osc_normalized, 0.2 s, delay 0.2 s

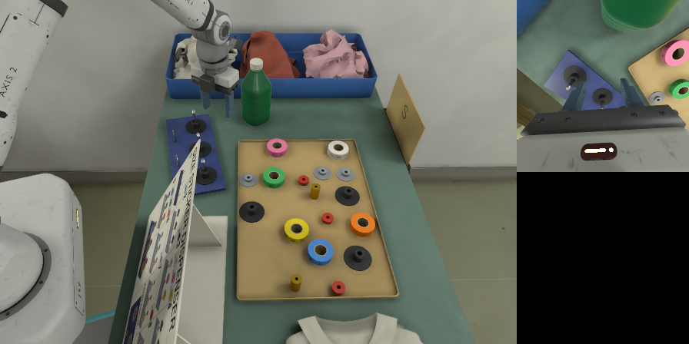R 523 366 99, -1 0 -100, 67 -75 0, 59. Base. Camera 365 -398 720, 22 62 -75, 95 -32 1

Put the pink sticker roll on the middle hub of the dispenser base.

[0.224, -0.186, -0.065, 0.003, -0.001, 0.084, -0.32, 0.000, 0.000, 0.000]
